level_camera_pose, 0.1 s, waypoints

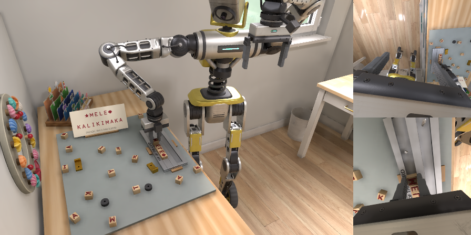R -94 708 911, -4 100 8, 90 0 44, 25. L 276 291 767, 0 100 0, -99 0 -16, 110. Base. Camera 766, 0 54 84, 100 0 0
R476677478496600508590500544025 L569573442500600500401500484110 B500500500

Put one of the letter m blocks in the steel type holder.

R476678478496600508590500544001
